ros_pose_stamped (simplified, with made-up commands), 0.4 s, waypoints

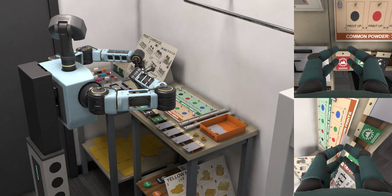R 509 -23 118, 61 18 -77, -74 -22 -63, 0, tips 17 -6 132, 19 7 133, -19 4 132, -19 -5 132. L 569 165 67, 17 -1 -98, -8 -100 0, 19, tips 19 18 131, 19 -18 131, -19 -18 131, -19 18 132. Base. Camera -569 -1525 1018, 51 74 -44, 82 -57 -2
right_pose: {position: {x: 0.5089, y: -0.0234, z: 0.1177}, orientation: {x: -0.755, y: 0.562, z: -0.201, w: 0.271}}
right_gripper: {position: 0.0000}
right_thumb: {thumb_x: 0.0173, thumb_y: -0.0057, thumb_z: 0.1316}
right_index: {index_x: 0.0186, index_y: 0.0068, index_z: 0.1326}
right_middle: {middle_x: -0.0186, middle_y: 0.0036, middle_z: 0.1323}
right_ring: {ring_x: -0.0186, ring_y: -0.0054, ring_z: 0.1318}
left_pose: {position: {x: 0.5692, y: 0.1652, z: 0.0674}, orientation: {x: 0.995, y: -0.041, z: 0.087, w: 0.003}}
left_gripper: {position: 0.0193}
left_thumb: {thumb_x: 0.0186, thumb_y: 0.0176, thumb_z: 0.1311}
left_index: {index_x: 0.0186, index_y: -0.0179, index_z: 0.1309}
left_middle: {middle_x: -0.0186, middle_y: -0.0176, middle_z: 0.1310}
left_ring: {ring_x: -0.0186, ring_y: 0.0182, ring_z: 0.1315}
base: {forward: 0.0000, left: 0.0000, turn_left: 0.000}

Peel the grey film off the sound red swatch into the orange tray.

right_pose: {position: {x: 0.5675, y: -0.1494, z: 0.1277}, orientation: {x: -0.751, y: 0.565, z: -0.208, w: 0.272}}
right_gripper: {position: 0.0002}
right_thumb: {thumb_x: 0.0184, thumb_y: 0.0258, thumb_z: 0.1097}
right_index: {index_x: 0.0186, index_y: -0.0363, index_z: 0.0950}
right_middle: {middle_x: -0.0186, middle_y: -0.0387, middle_z: 0.0936}
right_ring: {ring_x: -0.0186, ring_y: 0.0358, ring_z: 0.0953}
left_pose: {position: {x: 0.5692, y: 0.1646, z: 0.0672}, orientation: {x: 0.995, y: -0.043, z: 0.087, w: 0.005}}
left_gripper: {position: 0.0190}
left_thumb: {thumb_x: 0.0186, thumb_y: 0.0178, thumb_z: 0.1312}
left_index: {index_x: 0.0186, index_y: -0.0176, index_z: 0.1310}
left_middle: {middle_x: -0.0186, middle_y: -0.0175, middle_z: 0.1309}
left_ring: {ring_x: -0.0186, ring_y: 0.0175, ring_z: 0.1315}
base: {forward: -0.0001, left: 0.0002, turn_left: 0.000}
